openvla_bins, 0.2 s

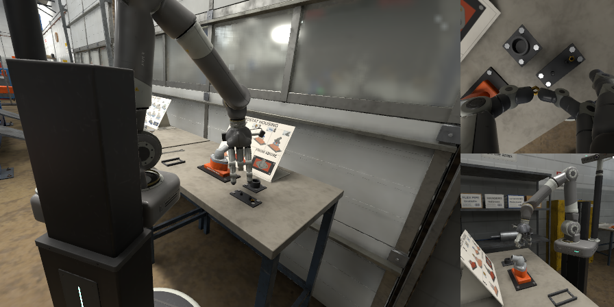R 44 55 853, 8 91 41, -2 41 -91, 6, tips 0 -18 158, 30 95 176, 0 11 160, -30 101 174. Base. Camera 435, 8 -95 -31

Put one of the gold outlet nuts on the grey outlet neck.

119 112 139 131 85 98 0 128 128 128 128 128 128 128 128 128 128 126 129 128 128 128
